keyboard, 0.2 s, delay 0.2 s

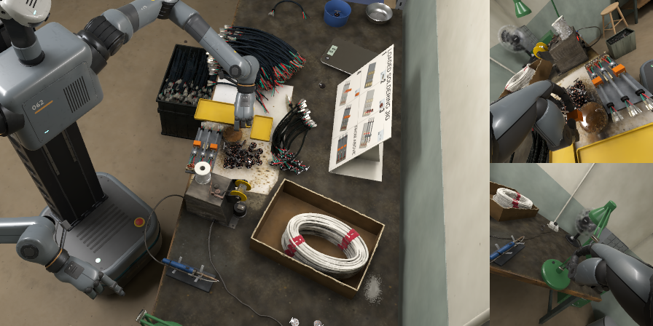R -329 1367 465, 23 96 -13, 85 -26 -46, 0, tips 35 77 94, 30 110 120, 6 40 64, -13 37 60. L 48 1503 1129, 0 100 1, 0 -1 100, 5, tips 17 -31 107, 25 -59 109, 6 -44 64, -13 -41 57. Base. Camera 2322, 4 84 54, 100 -4 0

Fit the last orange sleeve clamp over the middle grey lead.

L> a39 f2 s22 x5
